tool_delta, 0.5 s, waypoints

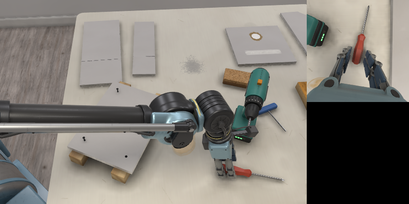R 218 809 428, 30 95 -6, -19 0 -98, 46. Camera 848, 0 77 64, 100 0 0

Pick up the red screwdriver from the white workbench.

R509499517500500500498
